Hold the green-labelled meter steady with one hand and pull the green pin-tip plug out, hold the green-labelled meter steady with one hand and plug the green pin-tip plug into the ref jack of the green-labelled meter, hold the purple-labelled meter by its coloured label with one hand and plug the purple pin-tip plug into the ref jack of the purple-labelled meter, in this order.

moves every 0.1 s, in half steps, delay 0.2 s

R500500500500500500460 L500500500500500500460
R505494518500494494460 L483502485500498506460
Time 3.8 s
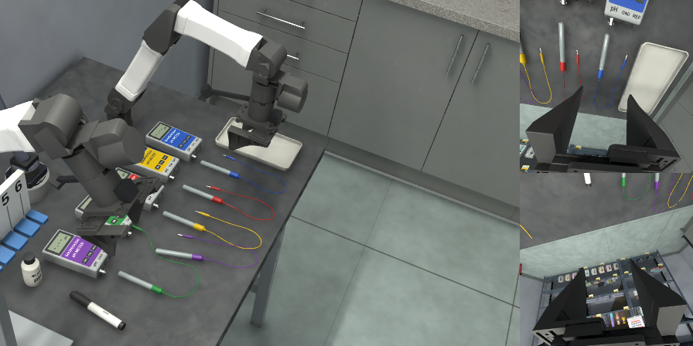C545 R468734435547588491536490593075 L519776553498600499539502592075

R515484549503486486460 L454508464497494516460
R528474582501476478460 L423516434497492526474
R538466616497466472467 L395526406498494536500
R549460639498460466500 L374534389500496542500
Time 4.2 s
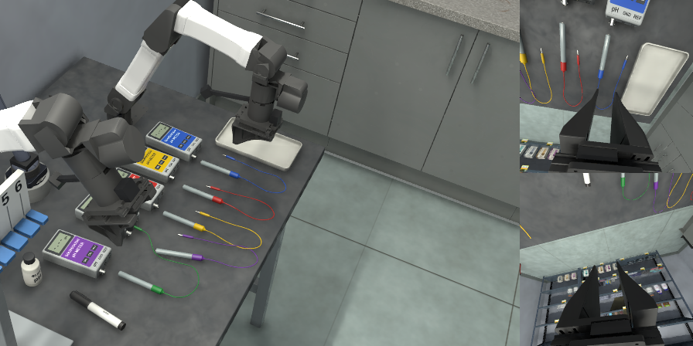C545 R469734438549587493532489594012 L517776550497600499539503592019

R556456649496458462500 L368536383500498544500
R546478645498462464500 L372534383500496542500
R523510635498466470500 L378526379498496538500
R492546618497474478500 L382520378496494536500
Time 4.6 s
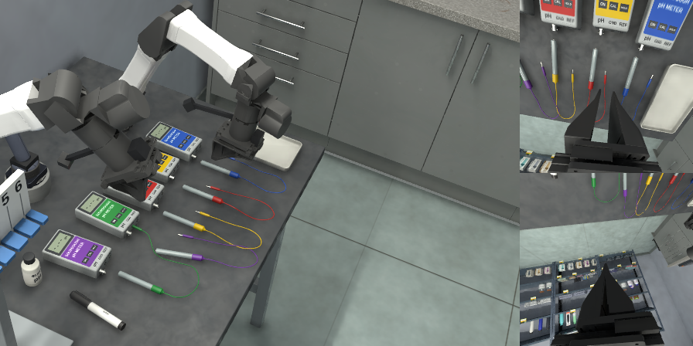C545 R475730460560580506508487599000 L501779534483598498541510591019

R463574600495480484500 L382518378496496536500
R451586586497484484500 L387522372494496534500
R450594579497488482500 L393528364492496532500
R454596578499490482500 L397536364492498530500
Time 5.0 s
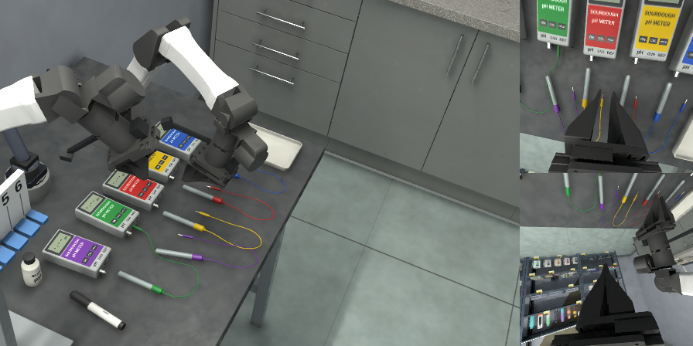C545 R469741476560579514491490599000 L485783518469595497542516589019

R456596582499490482500 L399544368493500528500
R457596588501490482500 L410546385495500524500
R457596592501490482500 L427540408497500520500
R451610590499488488500 L449528435497498516500
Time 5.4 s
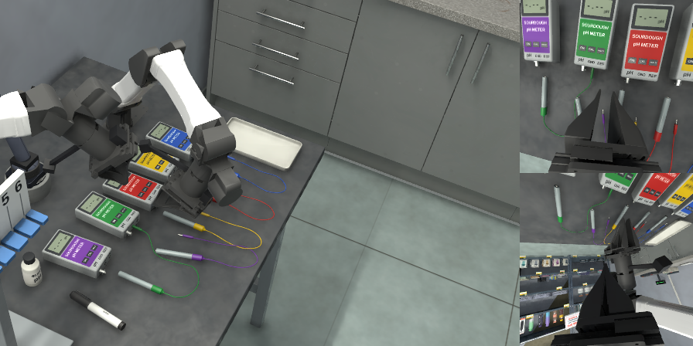C545 R458759488560578517481493598000 L471788502458591497543523587019

R443628585494486496500 L472516456
R444626571492488500500
R453608552492490502500
R470578534494496502500
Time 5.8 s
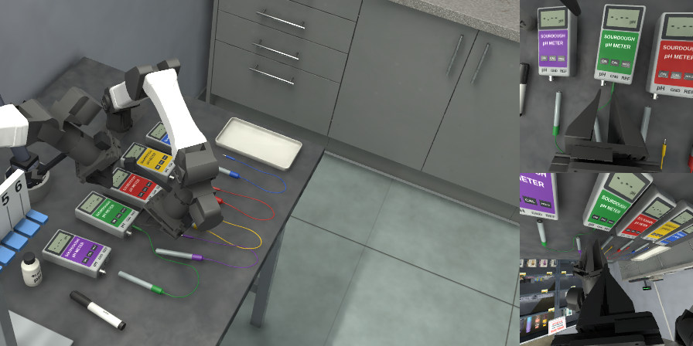C545 R448776500557579521470497595000 L465791496454589497543525587019

R489542519
hold
R508508508502504494500
hold
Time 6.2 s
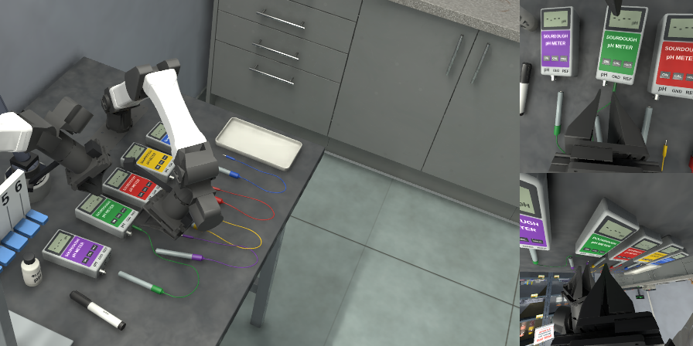C545 R443785504555581520466499594000 L465790496453588497542525587019

hold
hold
hold
R498512498
hold
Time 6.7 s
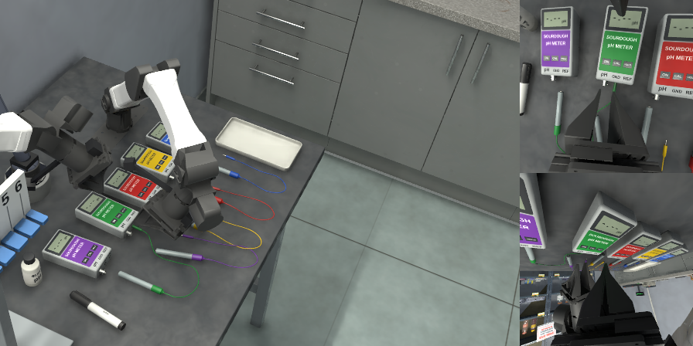C545 R444785504556580521466499594000 L465790496453588497542525587019

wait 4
R498534492498496508500 L504506492494498502500
R501554488497490514500 L508508498490498499500
R503566482497488518500 L506520506
R503570478497490520500 L501534518494498504500
R501560484 L499546520502496506500
R498548494 L497552514504494506500
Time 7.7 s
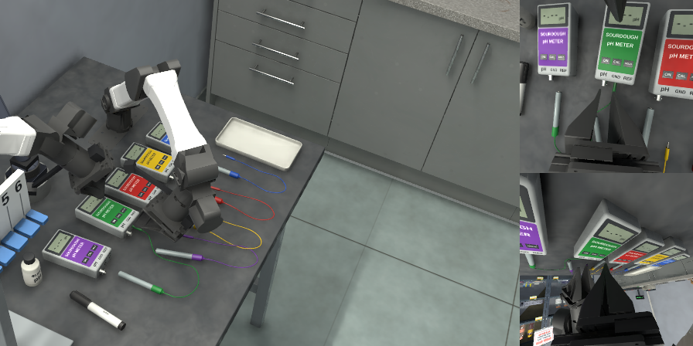C545 R445791502551584520465499594000 L465795497453588498542525588019

R496542498500492506500 L492544504502496506500
R490542495498494506500 L486540499502498506500
R473550481491496514500 L484532497
R456556466485498521500
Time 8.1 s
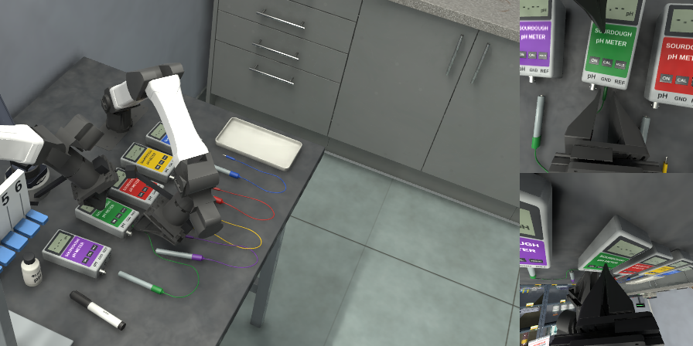C545 R444796501548585521464498593000 L464800499452588499540523588019

R454550465483498523500
R454550465 L488520499504498506500
R454550465
hold
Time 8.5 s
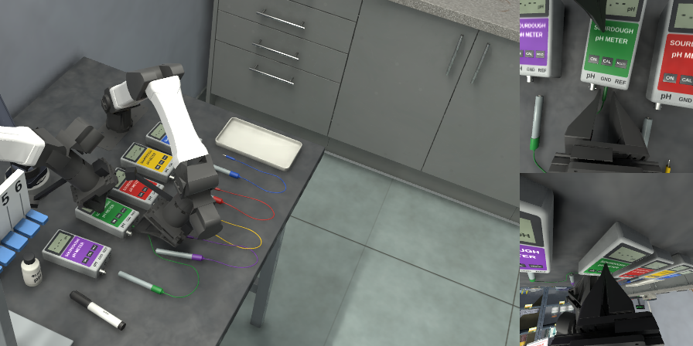C545 R444797500547586520463498593000 L464800499452588498541524588019

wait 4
R423566446474498537500 L488518501504498506481
R394582424465496550500
R369594407459496562500
R348602392452498572500
R344604390452498572500
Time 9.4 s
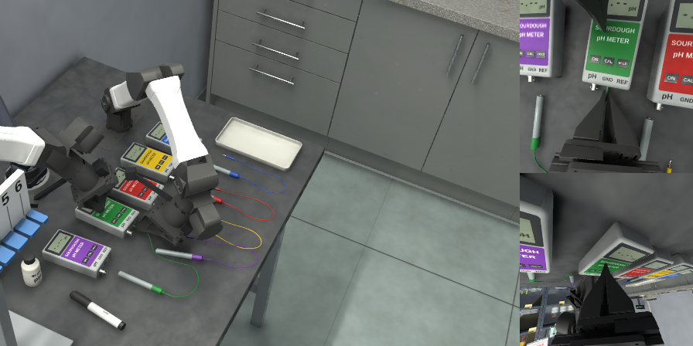C545 R443798499546587518463500593000 L464800499452588498541525588005

hold
R345600394454498572500
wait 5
R339596397456496574500 L517514489496498498500
R329600399456496578500 L541510476486496491500
R327600399458494580500 L560508463481496485500
L568508456475496481500
L568508464479496479500
L561506477487498481500
L543502490496500492500
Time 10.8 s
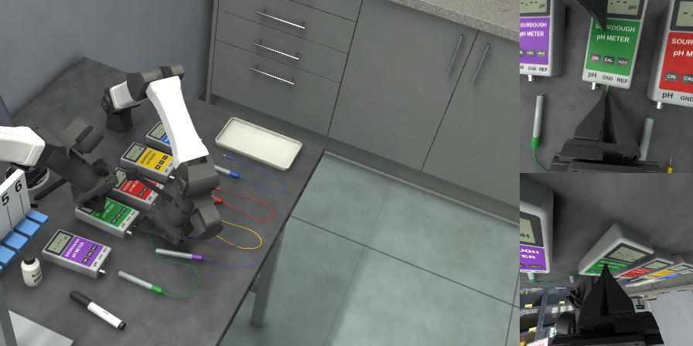C545 R443799499545587518463501593000 L466801498453588496540526588005

L514496505510504505500
L495498512515506511500
L487504517
hold
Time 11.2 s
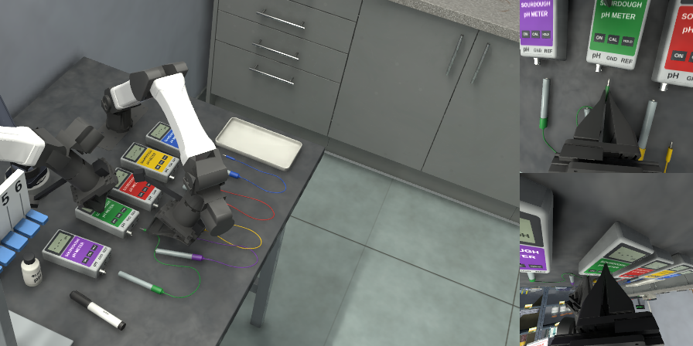C545 R443799499545587518463501593000 L471799495456589493540527588005

hold
hold
hold
hold
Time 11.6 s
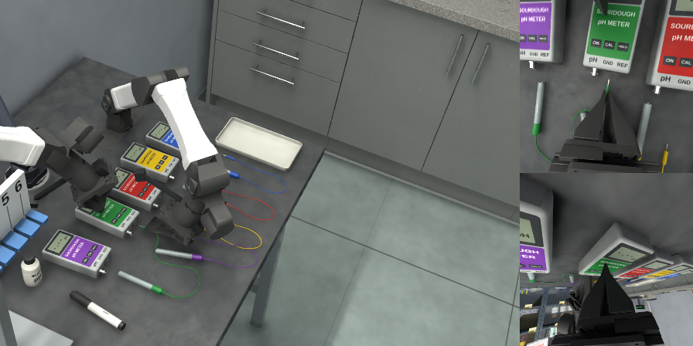C545 R443799499545587518463501593000 L470799498453588498540524589005

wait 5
L504498502494502502500
L508492504490502499500
L509490511488502499500
L509492517
L511488519488500501500
L513482517
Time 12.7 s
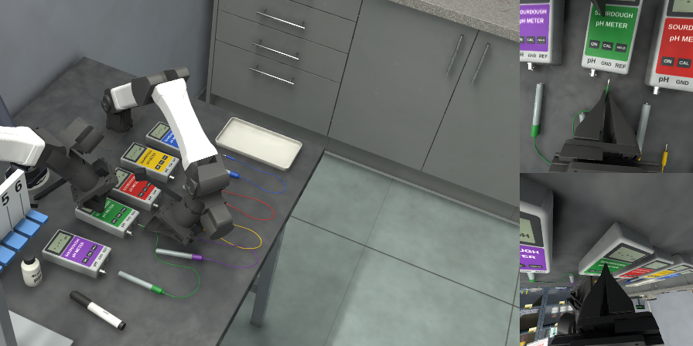C545 R443799499545587518463501593000 L470800499452588498540524588005

L511482511
L508482506
L504482502490502499500
hold
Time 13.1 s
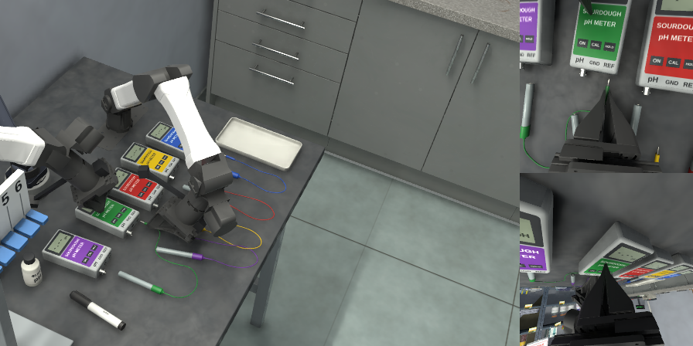C545 R443799499545587518463501593000 L471801502452587497539524589005

hold
hold
hold
hold
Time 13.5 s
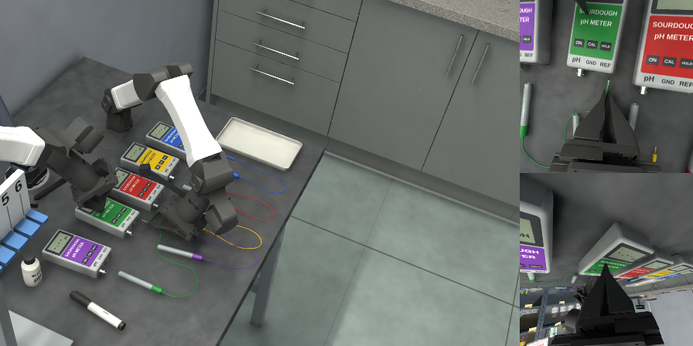C545 R443799499545587518463501593000 L471801503452587497540525588005

hold
hold
hold
hold
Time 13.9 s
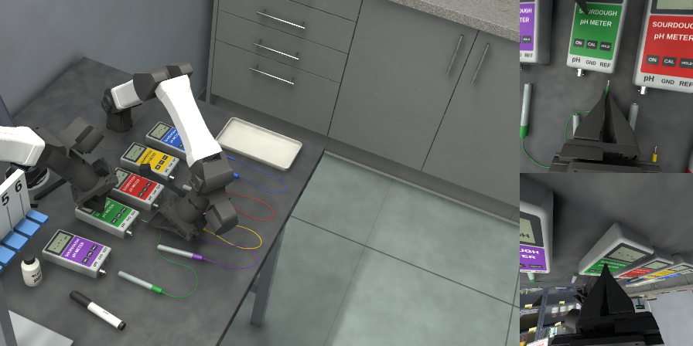C545 R443799499545587518463501593000 L471801503452587497540525588005

hold
L494484494490504501500
L488486491488506503500
L485486489488508505500
L483486489
L483486489490508503500
L480488491
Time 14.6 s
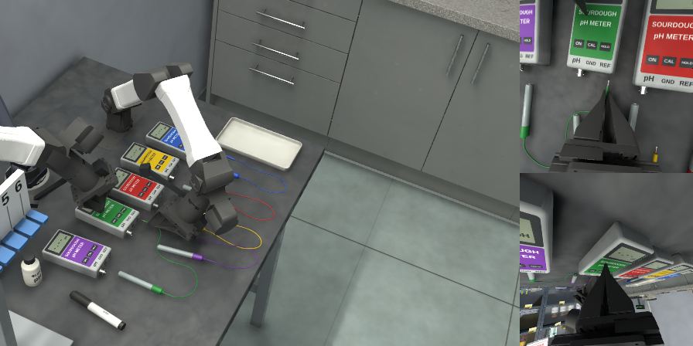C545 R443799499545587518463501593000 L471801502451587497541526587005

L480488491
L482486493494506502500
L478482503500504506500
L471474512503504512500
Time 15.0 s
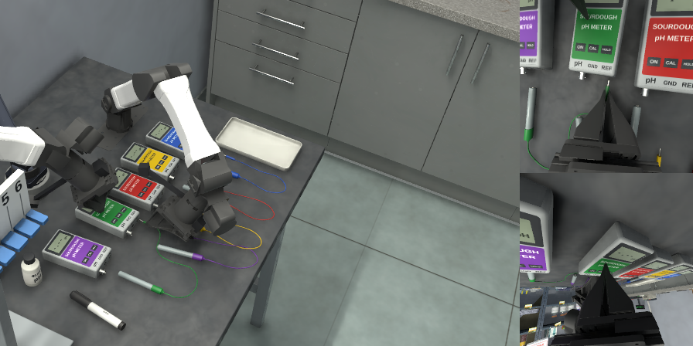C545 R443799499545587518463500593000 L469800502450587497543527586005

L463470518509502517500
L459466522511502519500
L457466522
L457466522513502519500
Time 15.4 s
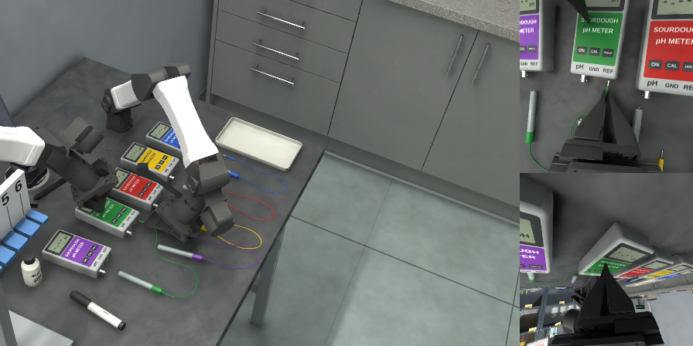C545 R443799499545587518463500593000 L468800502450586498543527586005

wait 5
R343598394454496572500 L457470524513498513500
R358598388452498566500 L454474528516494509500
R372596381449500559500 L440470539521492511500
R383596374445502555500 L427464550525494515500
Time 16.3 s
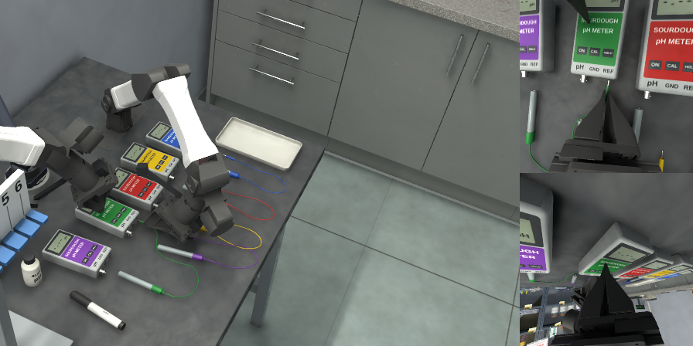C545 R443799499545587518463500593000 L468800502450586498543527586005

R385596374443502553500 L423458554529496520500
L419456556533500526500
L419454556
hold
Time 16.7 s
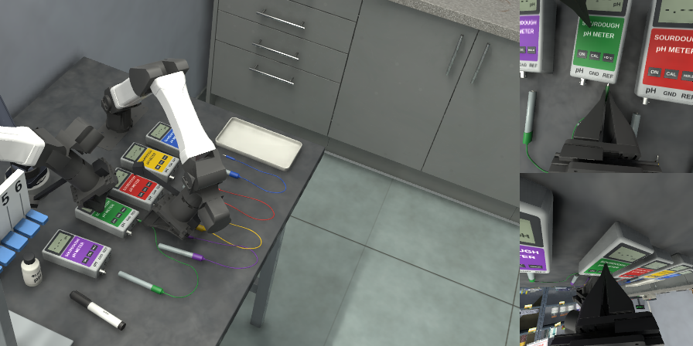C545 R443799499546587518463501593000 L466800503451587496540526588005

hold
hold
hold
hold
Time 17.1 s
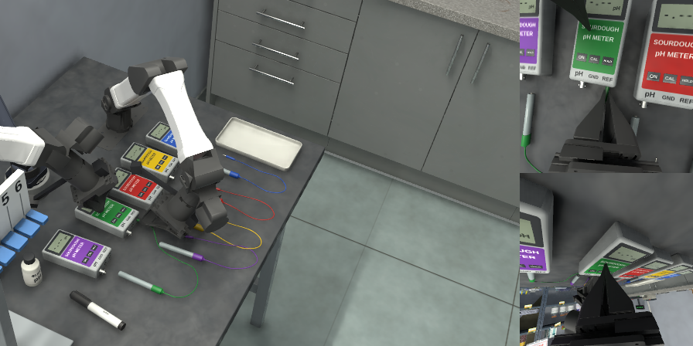C545 R443799499546587518463501593000 L465800504451587498540525588005

hold
hold
hold
hold
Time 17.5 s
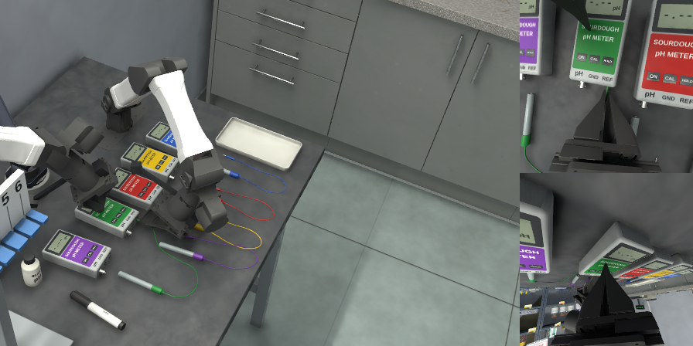C545 R443799499546587518463501593000 L465800504451587498540525588005

hold
hold
hold
hold
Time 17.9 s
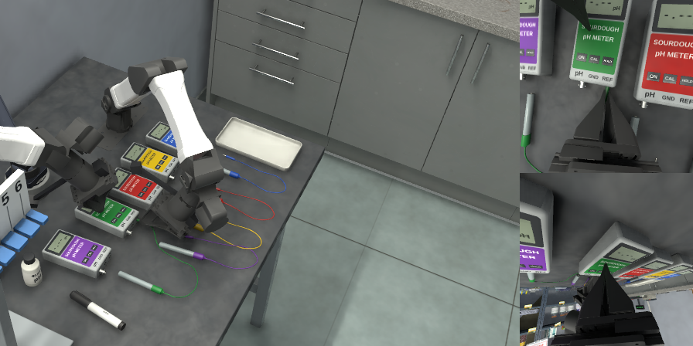C545 R443799499546587518463501593000 L465800504451587498540525588005

hold
hold
hold
hold
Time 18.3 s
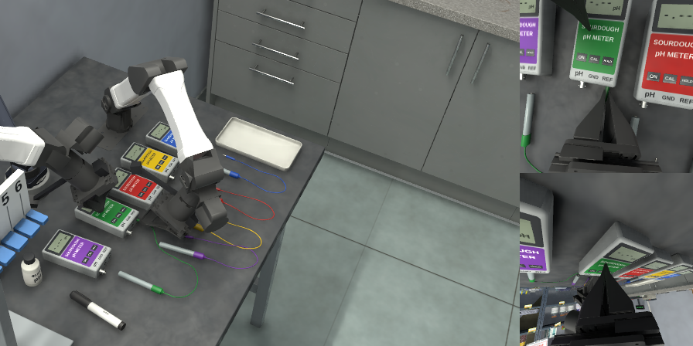C545 R443799499546587518463501593000 L465800504451587498540525588005

hold
hold
hold
hold
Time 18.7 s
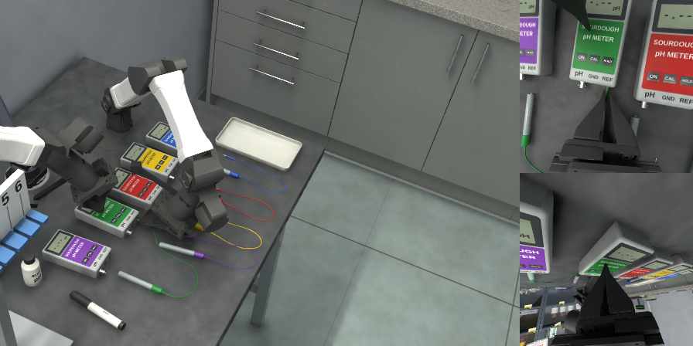C545 R443799499546587518463501593000 L465800504451587498540525588005

hold
R370600379447500561500 L448470537521502521500
R360602380448500565500 L469484522513502515500
R350602384450498569500 L492496506504500504500
R344604386452498574500 L511502491494500496500
R342604385 L515504489492500494500
L515504489
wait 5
L511502489494502494512
hold
hold
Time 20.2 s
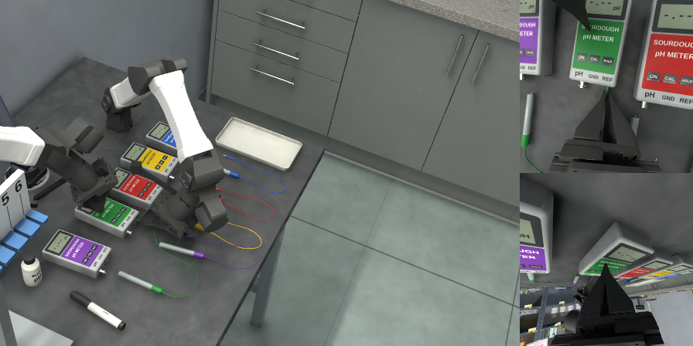C545 R443799499546587518463500593000 L466801503451587497540525588017

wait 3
R423546444474496543500 L516464507504496494500
R490490495495496516500 L525432517512492493500
R509444511508502504500 L553422511519484483500
R510418509514512503500 L586426497520474471504
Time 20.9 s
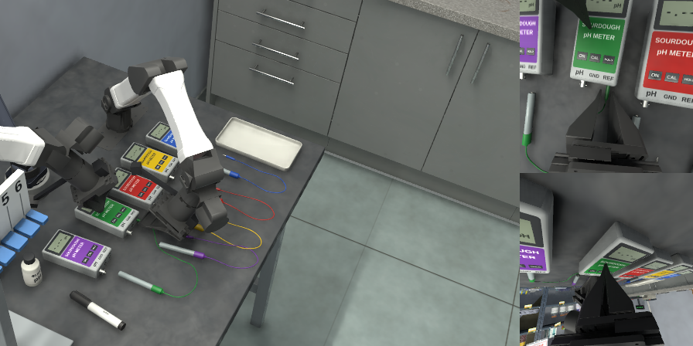C545 R443798499545587519463499593000 L467800503452588497540525588017

R499420482518528503500 L613452482518466457500
R486432455524546503500 L627486477519460447500
R470454424526560509500 L623518477523458445500
R457480404525568515500 L613542478525458449500
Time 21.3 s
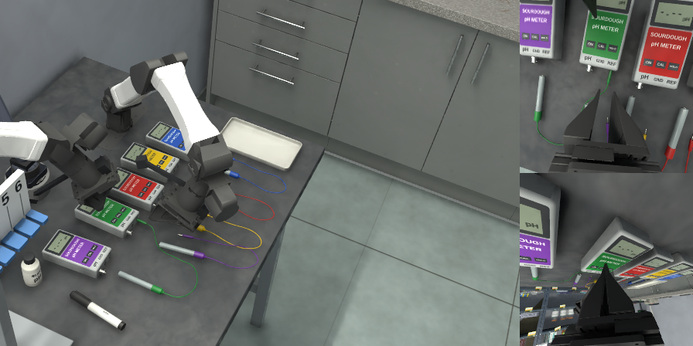C545 R444789499546586521469494595000 L480789500467594494533517593021

R448510393523570521500 L593554483522464459500
R445524395521566523500 L573552488518470469500
R455526413519558519500 L552538493
R463522434515546515500 L538526496
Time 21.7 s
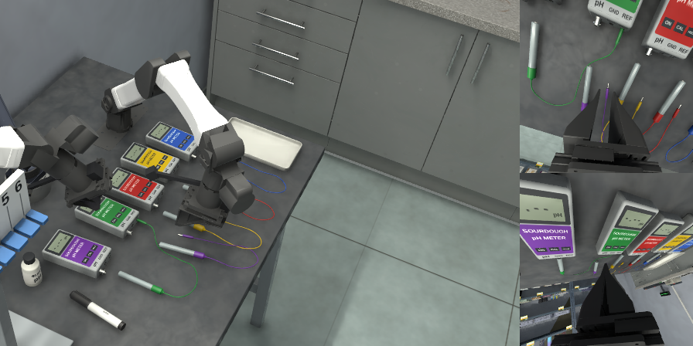C545 R442785487550585517495483598000 L491792497485599498522505597021

R472518460511530513500 L528518495505490490500
hold
hold
hold
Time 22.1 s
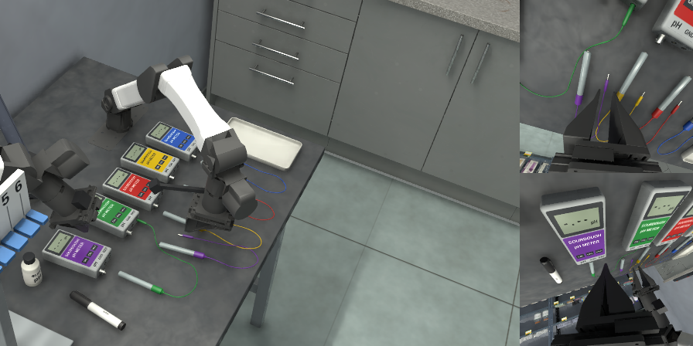C545 R439787477549586512517477596000 L494795497490600501516501599021

hold
hold
hold
R492526498498502506500 L504530496504498498500
